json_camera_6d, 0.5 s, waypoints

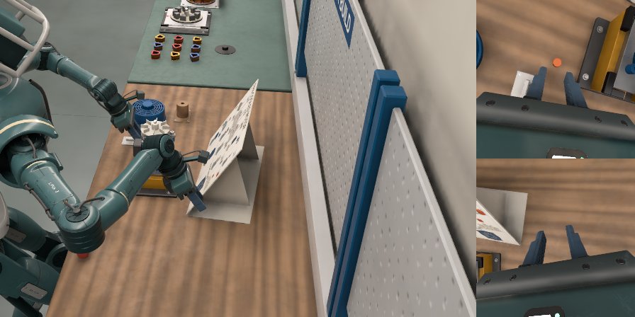R -102 112 1619, 44 67 60, 22 57 -79, 35. L -331 -71 2087, 45 71 55, 7 58 -81, 32. Base. Camera 1211, 6 -82 -57
{"right": {"position": [-0.102, 0.112, 1.619], "rotation": [0.872, -0.479, -0.100, 0.221, 0.569, -0.792], "gripper": 0.035}, "left": {"position": [-0.331, -0.071, 2.087], "rotation": [0.889, -0.406, -0.210, 0.074, 0.581, -0.811], "gripper": 0.032}, "base": [0.000, 0.000, 0.000]}

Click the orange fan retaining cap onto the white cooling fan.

{"right": {"position": [-0.102, 0.112, 1.619], "rotation": [0.872, -0.479, -0.100, 0.221, 0.568, -0.792], "gripper": 0.035}, "left": {"position": [-0.299, -0.043, 2.109], "rotation": [0.889, -0.409, -0.206, 0.075, 0.574, -0.816], "gripper": 0.032}, "base": [0.000, 0.000, 0.000]}
